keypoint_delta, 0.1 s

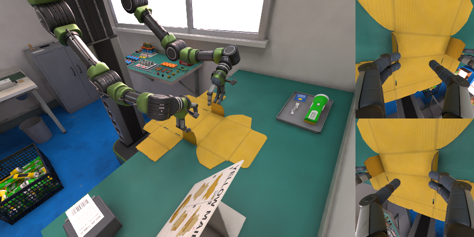R 0 499 580, 27 91 30, -61 41 -68, 59, tips 0 -39 145, 12 37 146, -12 37 146. L 121 498 715, -26 92 -30, -61 -40 -69, 59, tips 0 39 146, 12 -37 146, -12 -37 146. Base. Camera 602, -8 63 77, 99 12 0

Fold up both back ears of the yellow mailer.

R500508500506495508493505493t500500500i500510501m500510501 L500507500494495494504504507t500500500i500490501m500492501 B500500500
